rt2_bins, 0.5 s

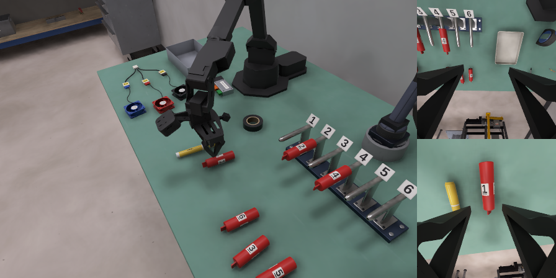R 418 -202 62, -1 0 -100, 13 99 0, 46. L 278 205 302, 1 2 -100, 2 100 2, 66. Camera 620 271 566, -29 -68 -68, -88 47 -9

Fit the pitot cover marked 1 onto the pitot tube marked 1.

0 132 131 112 128 127 130 78 128 128 128 128 128 128 0
